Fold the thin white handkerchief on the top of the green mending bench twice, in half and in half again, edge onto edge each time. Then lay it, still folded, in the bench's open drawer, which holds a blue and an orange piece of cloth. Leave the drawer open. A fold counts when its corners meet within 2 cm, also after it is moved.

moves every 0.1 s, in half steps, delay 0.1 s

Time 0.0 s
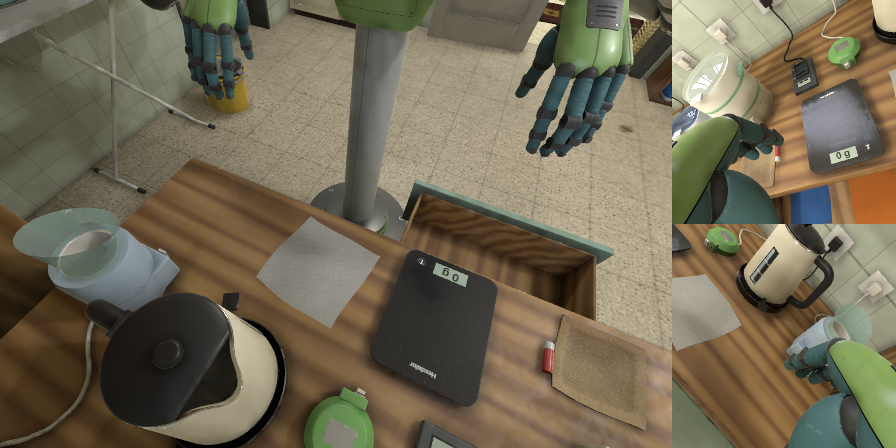C557 R458571374500600500483500401096t515488623i521606624m504606625r487607622l472604602e405565445 L565563336500600500515499599096t515512623i521394624m504394625r487393622l472396602e644548387

hold
Lm500502500
Li498500500m500519499r500511501l500502501
Li496500500m500544485r500542494l502524507
Li495500500m501556462r502564467l506554496
Lm502543456r503553448l507562468
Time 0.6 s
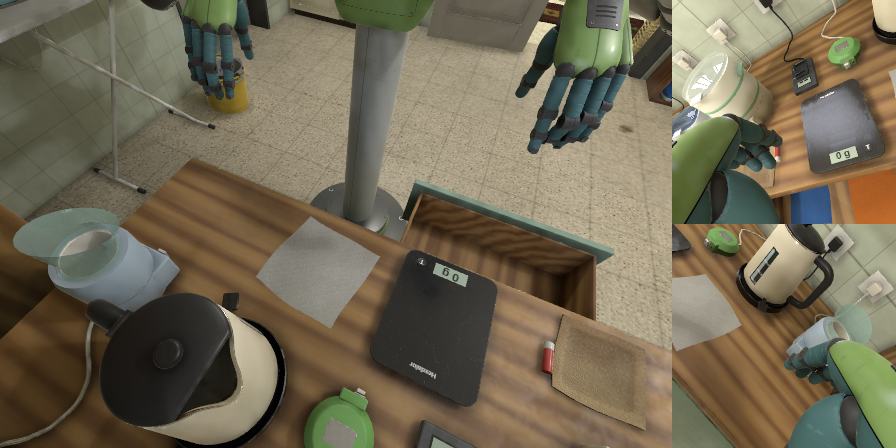C557 R458571374500600500483500401096t515488623i521606624m504606625r487607622l472604602e405565445 L565563336500600500515499599081t515512623i518394624m504437611r488435615l474421609e644548387

Li498500500m502519467r502525453l504539454
Ll501513464
Lm501501493r500500492l501500485
Lm500500496l501500497
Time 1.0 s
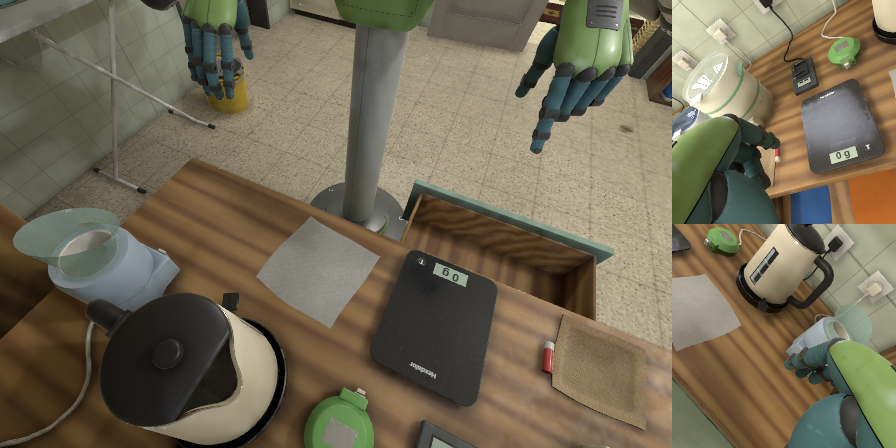C557 R458571374500600500483500401096t515488623i521606624m504606625r487607622l472604602e405565445 L565563336500600500515499599072t515512623i516395624m506456578r490460568l478461564e644548387

Rm500498500 Lr500500498l501500498
Ri498500500m500481499r500489501l500498501
Ri496500500m500456485r500458494l502476507 Ll500500498
Ri495500500m502444462r502436467l506446496 Ll500500498
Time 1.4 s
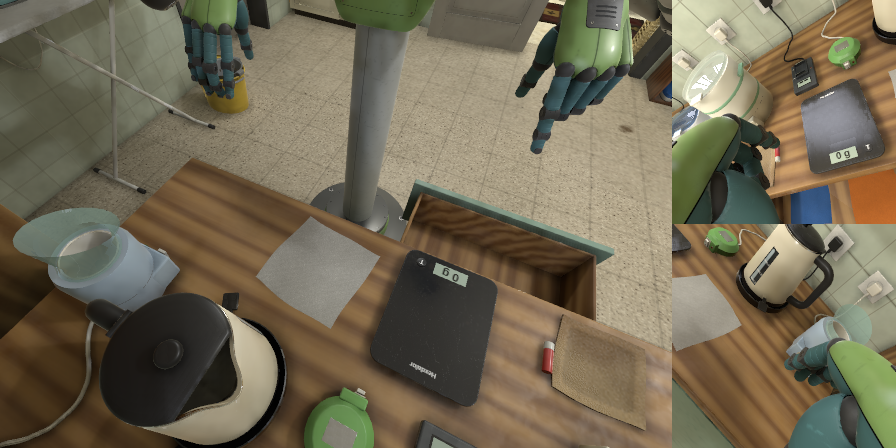C557 R458571374500600500483500401093t515488623i519606624m504586623r487592623l472599605e405565445 L565563336500600500515499599072t515512623i516395624m506456575r490460566l479461562e644548387

Rm502457456r503447447l507438468
Ri498500500m502481467r502475452l504461454
Rm501495486l501487464
Rm500498493l501500485
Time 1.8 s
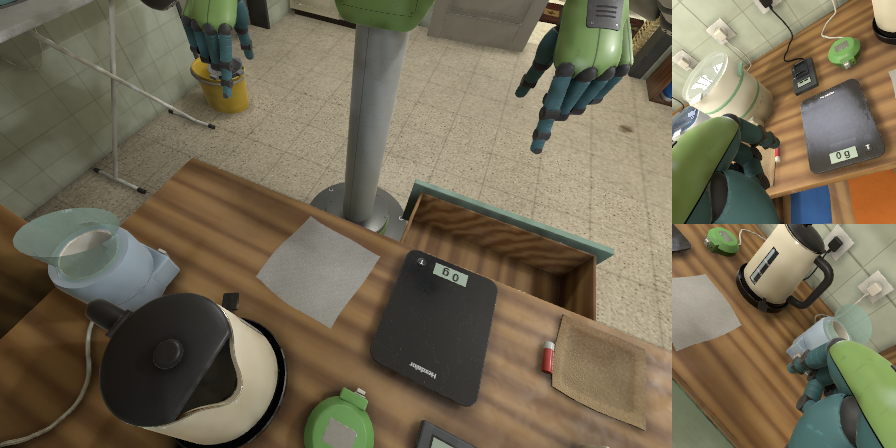C557 R458571374500600500483500401071t515488623i516605624m506544579r490540569l478539566e405565445 L565563336500600500515499599072t515512623i516395624m506456575r490460566l478461560e644548387

Ri499499500m500500495r500500498l501500494
R504506491t500506501i499494501l501500496 L491506494500504500500t500494501i499506501
R510514478500504500500t500511501i500489501 L474518485500508500500t500489501i499511501
R516526460500506498500t500512501i500486501 L455532473500514502500t500488501i500511501
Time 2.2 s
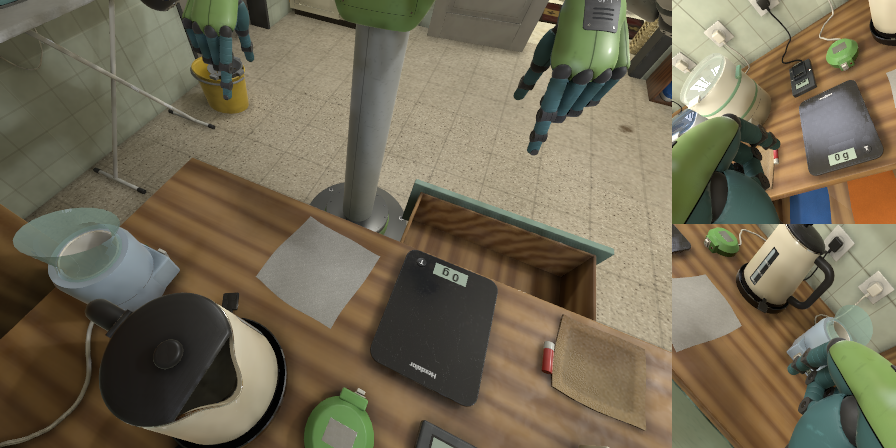C557 R459572371500600500482500402063t515493624i515599625m506544574r490540567l479539560e406566443 L563565335500600501518499598063t515507624i515401625m506456575r490460566l478461560e643549386

R523536446500508498500t500513500i500487500 L441542463500518502500t500487500i500512500
R526542437500508498500t500513500i500487500 L430548458500522502500t500487500i500513500
R527542433500508498500t500513500i500488500 L427550454500524502500t500487500i500513500
R527540435498510498500t500514500i500487500 L427550456500524502500t500486500i500513500
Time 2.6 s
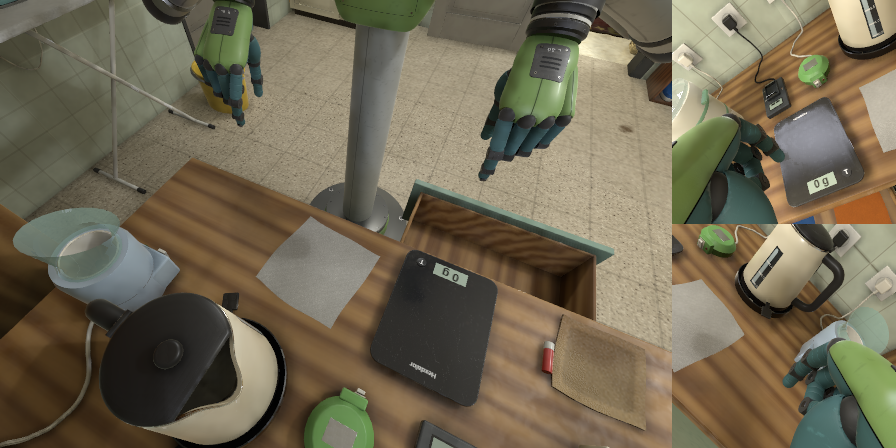C557 R464581358502600500476501403039t515509624i515582625m506544574r490540567l479539560e413570435 L549575326499600502534499594040t515491624i515417625m506456575r490460566l478461560e633555379

R527540435498510498500t500512500i500488500 L427550456498522502500t500488500i500512500
R527542435498510498500t500510500i500495500 L429548456498522502500t500490500i500510500
R527542435498510498500t500507500i500495500 L429550456498524502500t500493500i500505500
R527542435498508498500t500502499i500494499r500501499l500500499 L427550456498524502500t500499500i500503500
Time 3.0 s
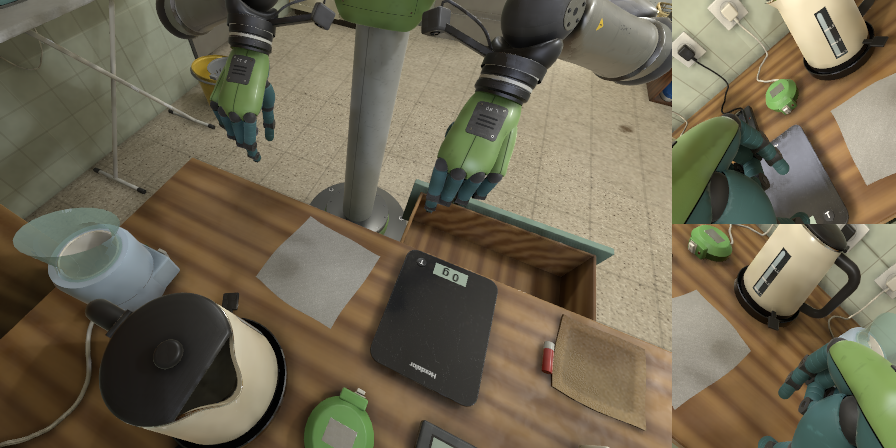C557 R470590344503600499469500405021t515522624i515573625m506544574r490540567l479539560e423573427 L533586316499600502550499587021t515478624i515429625m506456575r490460566l478461560e620561373

R525540435500508498500t501512497i502482496m500500498r500500497l500500498 L427550456498522502500i499500500e438516478
R526542437500510498500t500501500i500498500m500500501r500500499l501500500 L427550456499524504500t501494499i501508499m500500499r500500499l501500499e437512481
R526546437498512498500t501511498i501492498m500500499r500500499l501500499 L429550454499526504500t500498500i500501500r501500500
R523554446498510498500t499495502i498509502m500500502r500500501l500500501 L434556459498522502500t500493499i501507499r500500499
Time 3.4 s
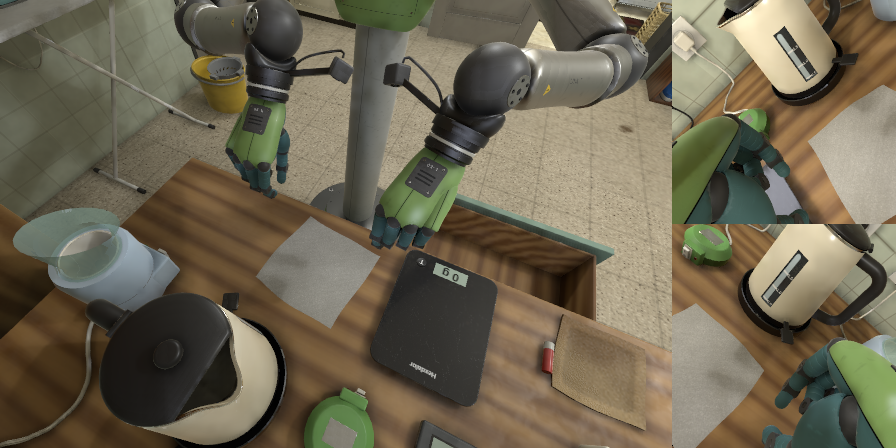C557 R476600330504600499462501408011t516528623i516564624m506544574r490540565l479539559e434575419 L517598307497600503565499576015t516475624i516433625m506456574r490460566l479461560e605565369

R517562455i499506501m500500501r500500501e537510484 L444566465500516502500t499501500i499497500r500500501
R512564471498502500500l500500501e525512493 L460570474500510502500
R505558487 L481566486m500500501
R502548498 L495556495
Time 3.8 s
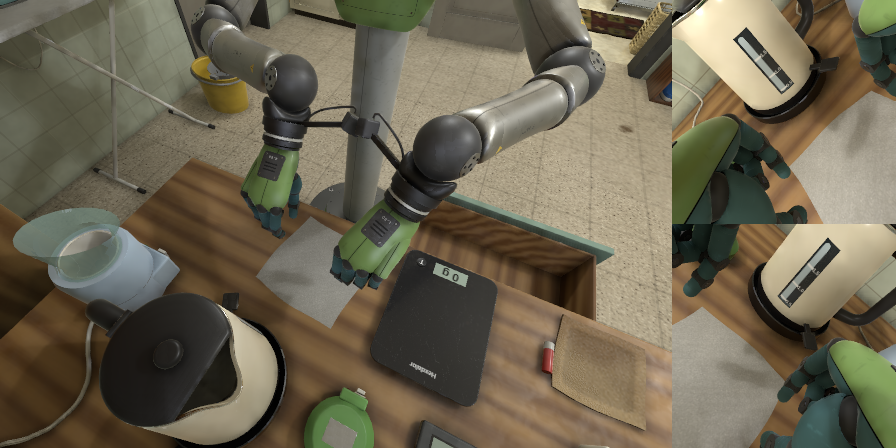C557 R479613323504600499460500408017t515524625i515569625m506544575r490540566l479539560e440578418 L508612302497600504572499570017t515475624i515430625m506456574r490460566l479461559e594569368

R500534500 L500544498498500500500
R500522500 L500526500
L500510500
hold
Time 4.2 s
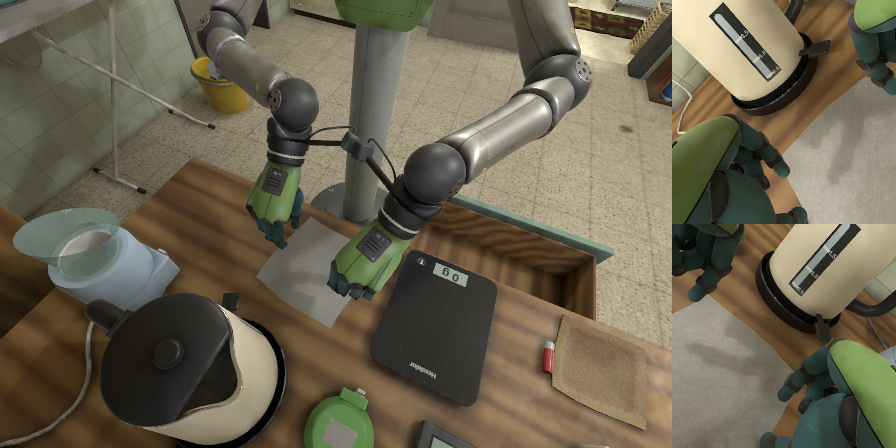C557 R479619323504600498460500408018t515524625i515569625m506544575r490540566l479539560e441580419 L507619302497600503572500570018t515476624i515430625m506456575r490460566l479461559e593572369

L500500500
hold
R500512502 L505514503
R500532502 L510536508
R500542502 L510546508
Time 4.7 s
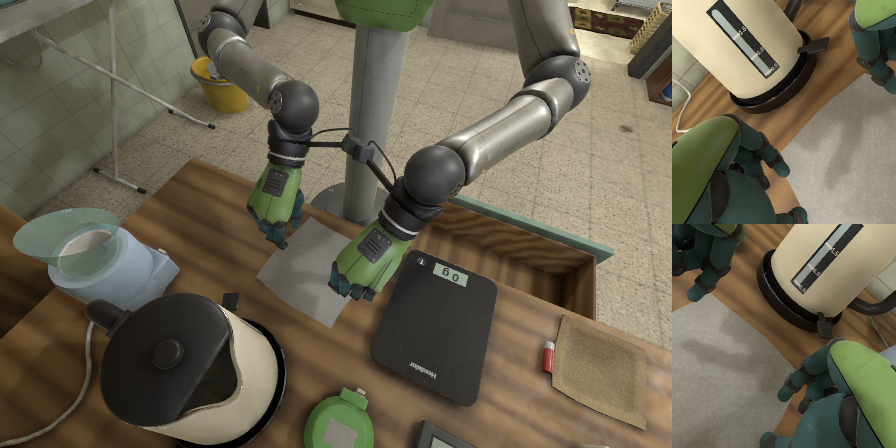C557 R479622323504600498460500408018t515524625i515569625m506544575r490540566l479539560e441582420 L508622302497600503572500570018t515476624i515430625m506456575r490460566l479461559e594574370

R500536500 L505542503
R500528500 L500528500
R500514500 L498516500
R500508502 L498508500
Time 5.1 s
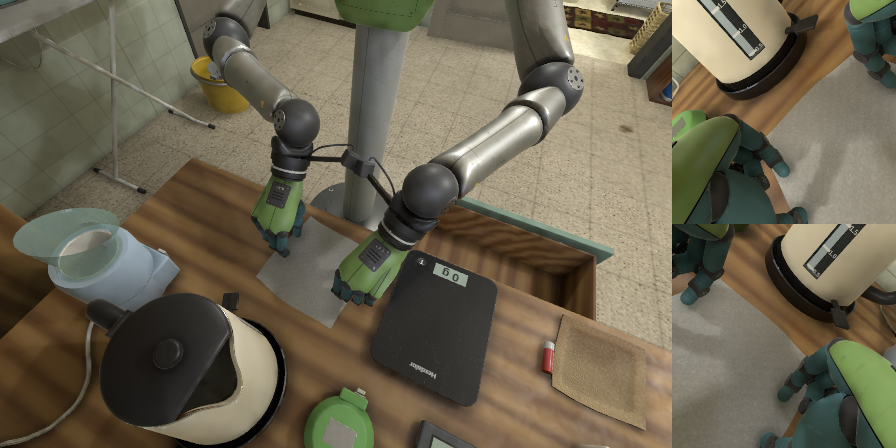C557 R479627323504600498460500408018t514523625i515569625m506544575r490540566l479539560e442584420 L509629303497600503572500570018t515476624i515430625m506456575r490460566l479461559e594577371

R498510500 L500508500t500499500
Rt501500500 Lt501495499i501504499m500500498r500500498l500500499
R498508500 Lt501490498i501509498m500500497r500500497l500500497
Lt502488498i502511498
Rt502500500 L500508500t501490498m500500497r500500497
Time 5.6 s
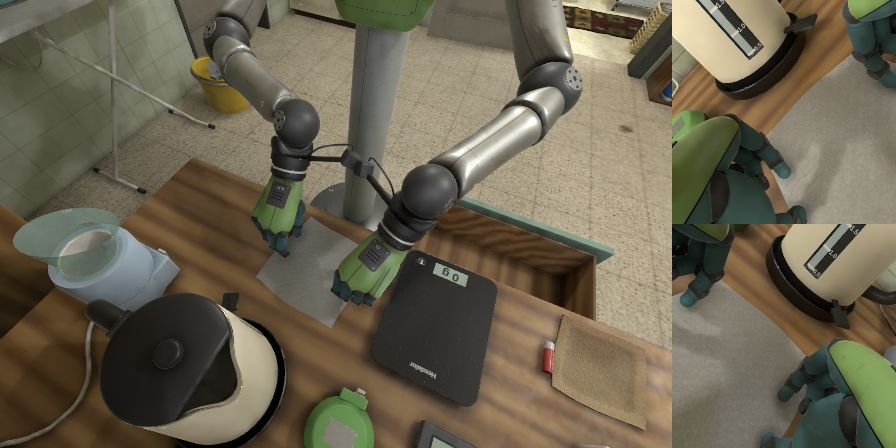C557 R479627324504600498460500408018t514524624i515569625m506544575r490540566l479539560e442584420 L509629303497600503572500570010t515471623i516436624m506456572r490460564l479461558e594577371

Lt500495500i500504500m500500497r500500497l501499497
Lt500500501i499499501m500500497
Lt500504502i499497502m500500497r500500497
Lm500500497r500499498l500499498
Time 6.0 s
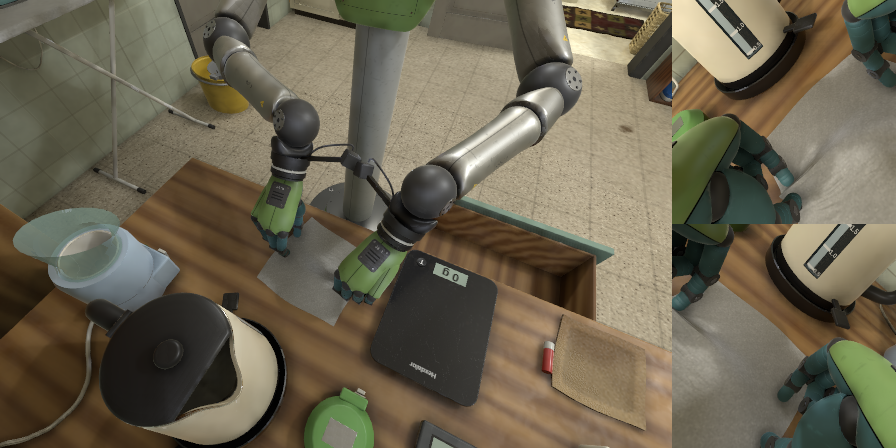C557 R479627324504600498460500408018t515524624i515569625m506544575r490540566l479539560e442584420 L509629303497600503572500570000t515464622i516441623m506456569r490460561l479460555e594577372

R500508500500500500500 Lm500500499l500499500
R500508500502500500500t502501500 Li499497501m500500501r500499501l500500501
Lm500500503r500499502l500501502
Ri499501500 Li499497501m500500503r500500503l500501503
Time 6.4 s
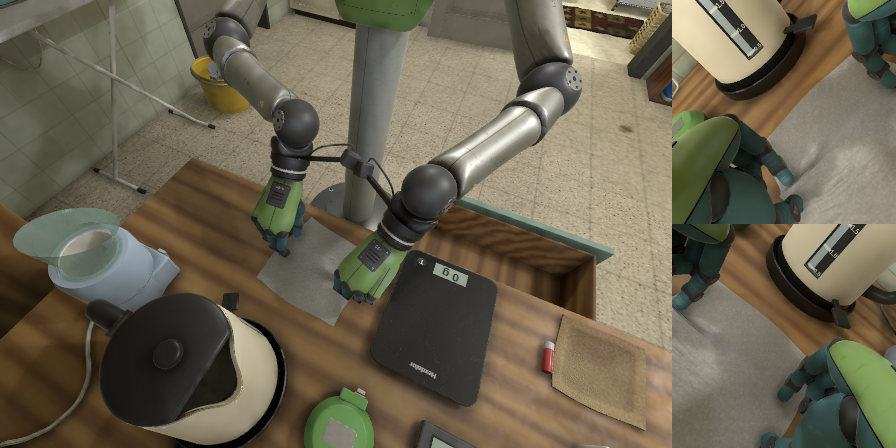C557 R479627323504600499460501408018t515524624i515569625m506544575r490540566l479539560e443583420 L509629303497600503572500570002t516465623i516440624m506456568r490459560l479460554e594577372

Lm500500503
Li499497501r500500502
Ri500501501 Lm500500502l500500501
R498508500 Lr500500502l500500501
Ri500500501
Rt499504500i500495500 Lt500497500i500502500r499500500
Ri500495500 Lt500493498i501506498m500500497r499500497l501500498
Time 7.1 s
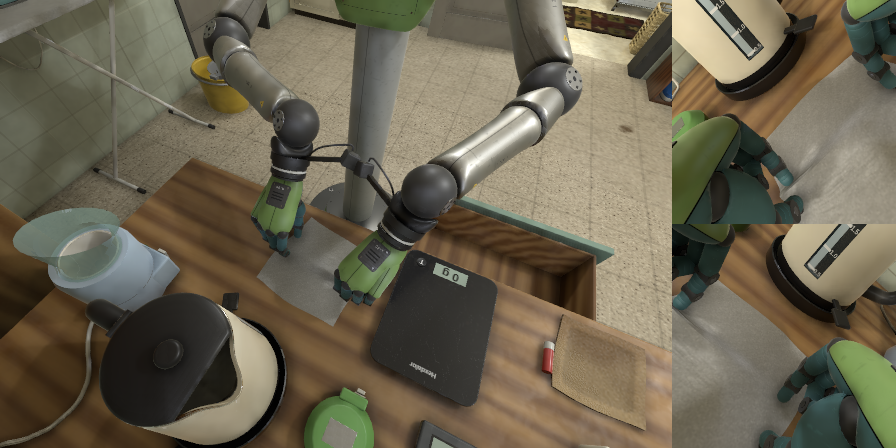C557 R479627323504600498460500408017t516524624i515568626m506544574r490540566l479539560e443584420 L509629303497600503572501569003t516466623i516440624m507456572r490459564l478460558e594577372

Rt499504500i500494500 Lt500492498i501508498
Rt500504500i501493500 Lt500493498i501507498m500500497r500500497l501499498
Rt500504500i501493499 L500508500m500500497r500500497l501499498
Rt500504500i501492499 Lm500500497l500500498
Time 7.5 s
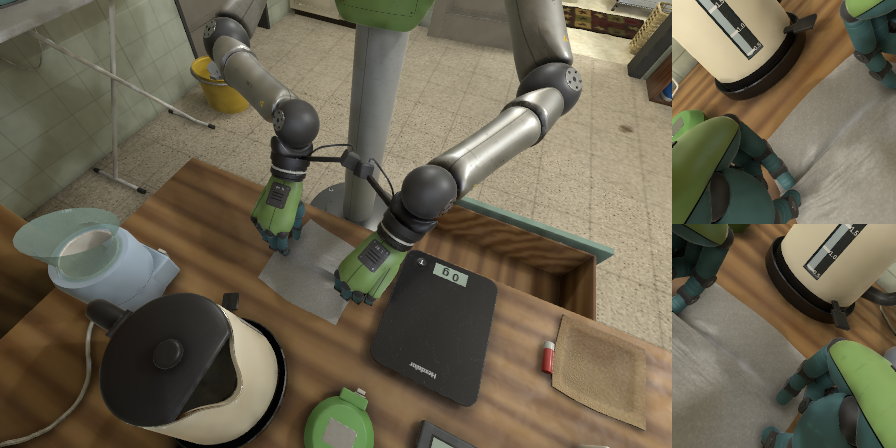C557 R479627323504600498460500408010t515529624i515565626m506544574r490540566l479539560e443584420 L509629303497600503572500570000t516460622i516445623m507456569r490459561l479460556e594577372

Rt500504500i501493499 Lt501495499m500500497r500499497l500500498
Li501504499m500500497r500499497l500500498
Rt499504500i500495500 L502510502m500500497l500499498
Rt500504500i500496500 Lr500499498l500499498
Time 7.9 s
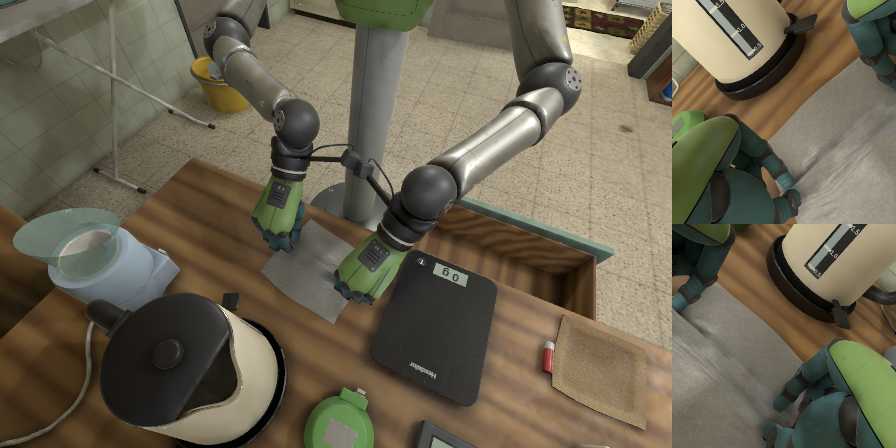C557 R479627324504600499460500408003t515532624i516557625m506544574r490540566l479539560e443584420 L509629303497600503572501570000t516460622i517445623m507456565r490459558l478460553e594577372

Rt500505500i500496500 Lt500495499i500505499m500499498
Rt500505500i501495500 Lr500499499l500499499
Rt500506500i501495500 Lr500499499
Rt500506500i501495499 L502510500t500494498i501506498
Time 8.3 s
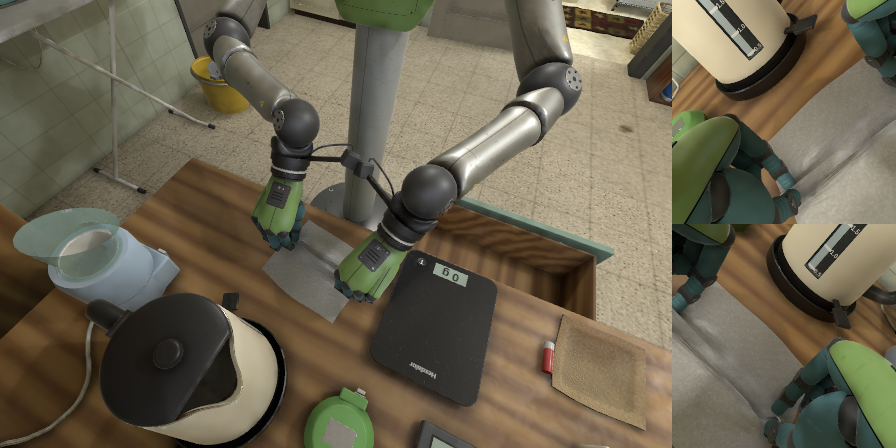C557 R479627324504600499460501408000t515536625i516553626m506544574r490540566l479539560e443583420 L509629303496600503572501570000t516460623i516445624m507455563r490458556l478458551e594577372

Rt500503499i500497499
Rt500509497i501492497m500500499r500500499l500500499
R498508500t501513496i502488496m500500497r500500497l501500498
Rt501515495i503486495l501500497
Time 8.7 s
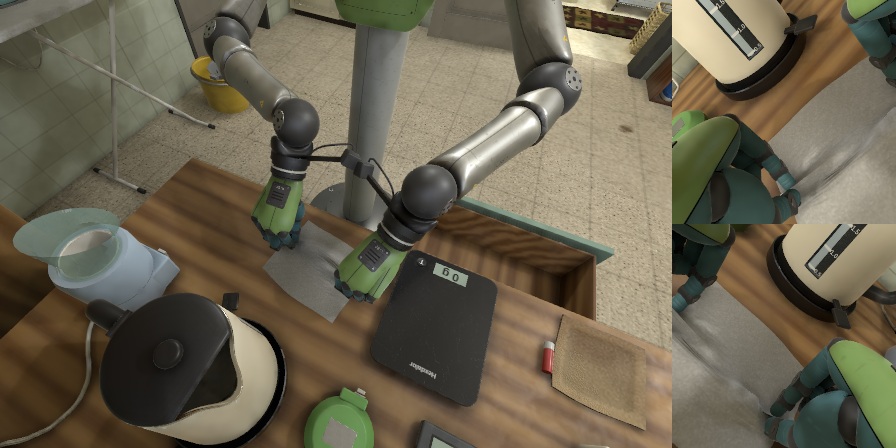C557 R479627324505600499460501408000t515537625i517552625m506544574r490540566l479539559e443583420 L509629303496600503572501570000t516460623i516445624m507455563r490457556l478458551e594577372

Ri502486495m500500497r500500497
Rm500500497r500500497l501500497
Rt500515495m500500497r500500497
Rm500500497r500500497l500500498
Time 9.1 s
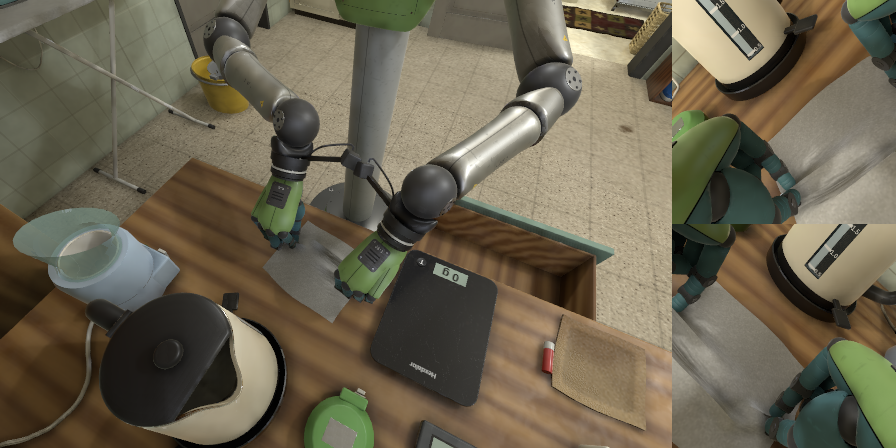C557 R479627323504600499460501408000t515537625i517551625m506544570r490540562l479539556e443583420 L509629303496600503572501570000t516460623i516445624m507455563r490457556l478458551e594577372

Rm500500497r500501497l500500498 L502508500
R496498501m500500497l500501498 L502500502500500500500
R496486501498502500500m500500497r500501498l500501498 L502488502
R496468503496504503500m500500497r500501498 L502468500498502500500
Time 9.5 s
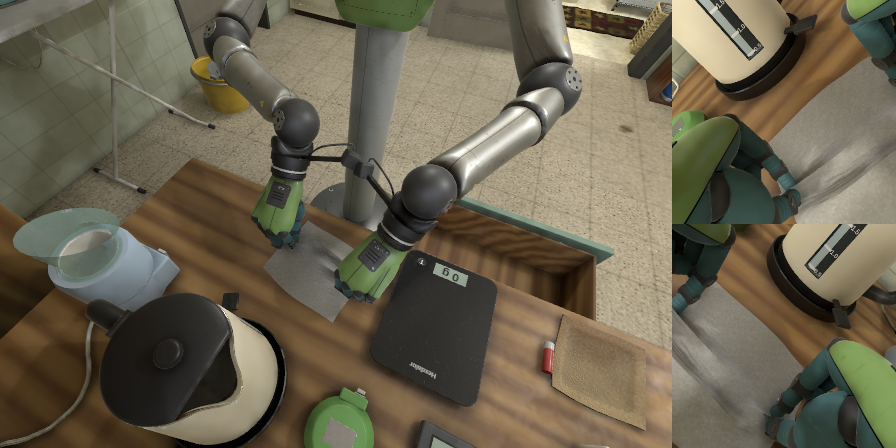C557 R479627324504600499460501408000t515537625i517551625m506544566r490540559l479540553e442583420 L509629303497600503572501569000t516460623i516445624m507455563r490457556l478458551e595577372

R496452503495506503500l500501498 L502450500496504503500
R493438506495504503500m500501498r500501499 L498436502497502505500
R486430509495502503500l500501499 L491428508497502505500
R471434518495500503500r499501499l500501499 L477432517496500503500
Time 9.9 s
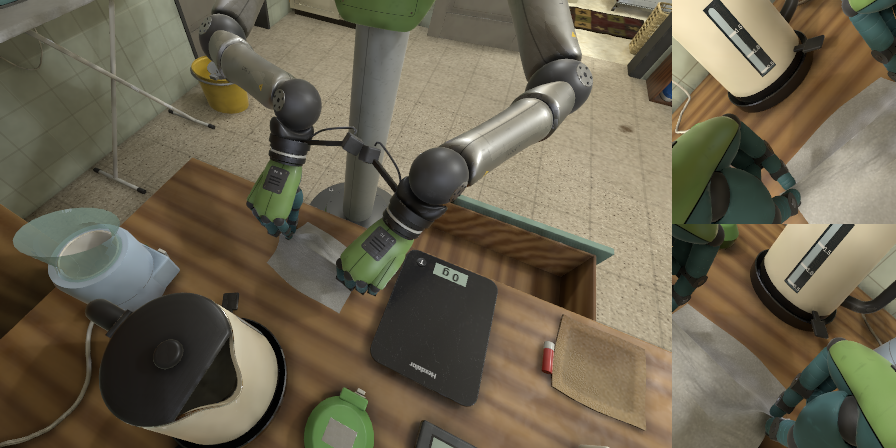C557 R478615324502600495457496410000t515537625i517551625m506544563r490541557l478541551e439580420 L508617304494600501573504568000t516460623i516445624m507455563r490457556l478458551e597573370

R456448526496498503500r499501499e449482519 L463446528496498503500
R444470534498496500500 L449468537498496502500
R435488538500494500500r500501499 L439488541500496500500
R431500541502494500500 L436500544500496500500
